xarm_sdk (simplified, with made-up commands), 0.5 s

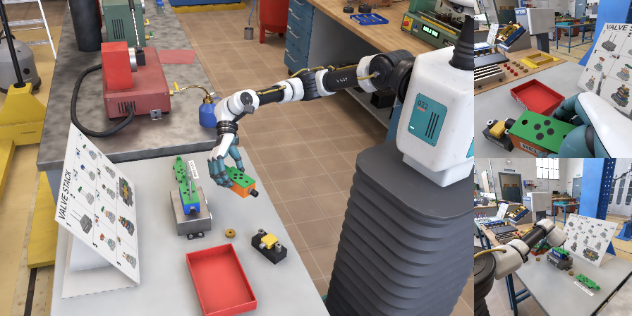R 427 -307 965, -14 63 -77, 94 34 10, 39, tips 15 19 124, 20 74 125, 4 72 125, -13 70 121, -29 69 109. Base. Camera 906 539 1725, -41 -71 -58, -88 48 2
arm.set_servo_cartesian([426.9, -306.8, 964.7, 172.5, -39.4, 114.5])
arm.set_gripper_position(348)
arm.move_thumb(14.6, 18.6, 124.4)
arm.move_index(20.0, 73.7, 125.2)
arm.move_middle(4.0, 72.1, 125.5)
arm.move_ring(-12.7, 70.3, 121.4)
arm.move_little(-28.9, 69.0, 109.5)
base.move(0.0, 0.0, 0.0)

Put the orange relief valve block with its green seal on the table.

arm.set_servo_cartesian([411.0, -299.8, 860.2, 172.5, -39.4, 115.7])
arm.set_gripper_position(216)
arm.move_thumb(19.2, 70.7, 99.4)
arm.move_index(19.9, 43.8, 115.1)
arm.move_middle(4.1, 54.7, 119.4)
arm.move_ring(-11.9, 63.1, 119.6)
arm.move_little(-28.3, 67.6, 109.4)
base.move(-0.1, -0.2, 0.0)
